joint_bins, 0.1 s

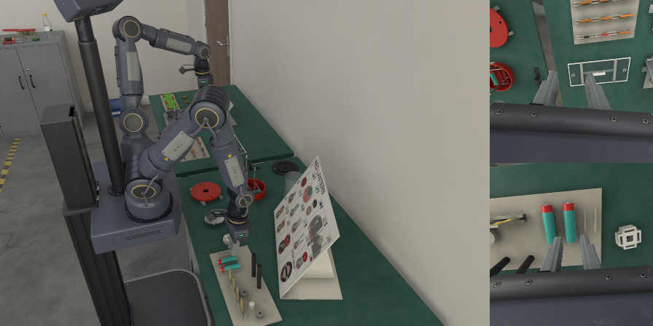R joints 10 35 -17 125 -31 23 6, 302 -316 62, -14 0 -99, 0 100 0, 25. L joints -4 6 -21 101 -18 68 -23, 380 371 312, 0 0 -100, 20 98 0, 40. Torso joints 584. Base. Camera 59 -1211 983, 26 81 -53, 95 -31 -1

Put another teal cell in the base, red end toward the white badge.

130 135 127 127 127 120 129 58 128 128 128 128 128 128 128 94 128 128 128 128
